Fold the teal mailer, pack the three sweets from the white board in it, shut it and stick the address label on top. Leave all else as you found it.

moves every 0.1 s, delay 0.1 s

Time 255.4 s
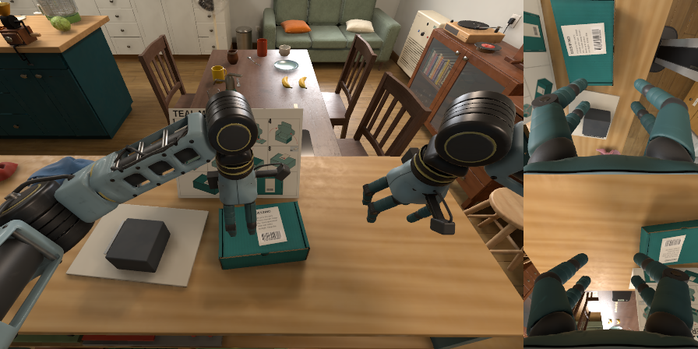C547 R562599317500599517400500501061t518462631i519539631m481539631r481461631e620566262 L489606319500600500510500401061t519539631i519461631m481461631r481539631e421577297 E500547

hold
hold
hold
hold
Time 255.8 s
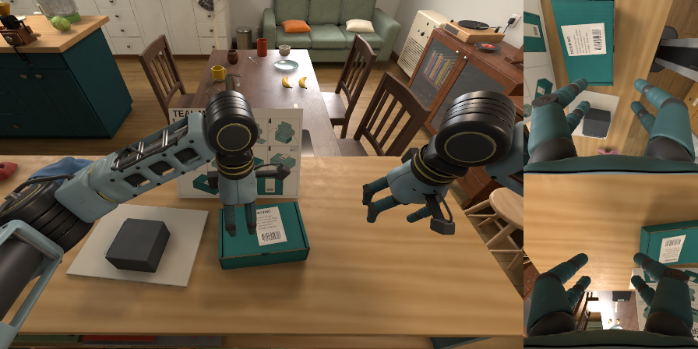C547 R562599317500599517400500501061t518462631i519539631m481539631r481461631e620566262 L489606319500600500510500401061t519539631i519461631m481461631r481539631e421577297 E500547

done
